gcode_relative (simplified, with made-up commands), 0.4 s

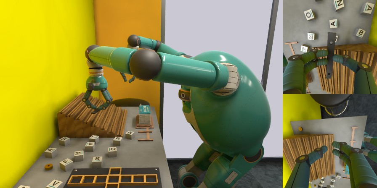R 436 -264 203, 16 -1 -99, -98 5 -17, 11, tips 0 -15 145, 12 13 146, -12 14 146. L 562 126 144, 0 1 -100, 98 -19 0, 11, tips 0 15 130, 12 -12 131, -12 -12 131. Base. Camera 423 943 414, -5 -97 -24, -100 6 -1

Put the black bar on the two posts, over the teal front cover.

T2 G91 G1 X-66.1 Y-61.4 Z-6.1 A0.4 B-0.1 C2.6 S0.0
T2 M100 (thumb) 0.0 -3.0 -1.7
T2 M100 (index) 0.0 2.2 -0.9
T2 M100 (middle) 0.0 1.0 0.0
